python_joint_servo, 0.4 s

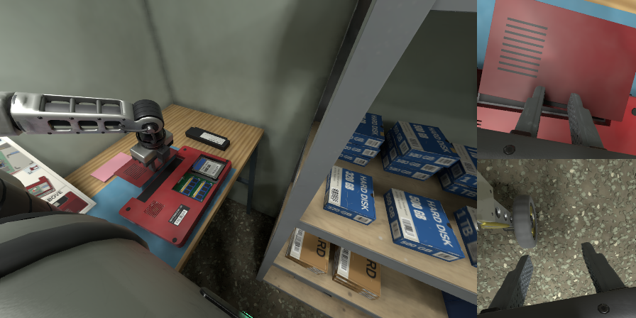R joints -39 0 10 54 -145 8 -51, -36 -281 498, 15 -5 -99, 15 -99 8, 60. L joints 93 88 -115 121 -117 83 130, 312 448 928, 0 32 -95, 100 3 1, 29. Torso joints 476. Base. Head 28 47. Camera 110 37 1348, 60 32 -73, 47 -88 0
right.servo_j([-0.676, 0.008, 0.182, 0.943, -2.529, 0.148, -0.889])
right.gripper.move(0.060)
left.servo_j([1.631, 1.538, -2.014, 2.108, -2.042, 1.440, 2.267])
left.gripper.move(0.029)
torso.move(0.476)
base.move(0.000, 0.000, 0.000)
head.move(0.488, 0.820)

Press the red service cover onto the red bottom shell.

right.servo_j([-0.673, 0.012, 0.176, 0.934, -2.524, 0.142, -0.889])
left.servo_j([1.655, 1.330, -2.051, 2.125, -1.966, 1.454, 2.490])
left.gripper.move(0.020)
torso.move(0.477)
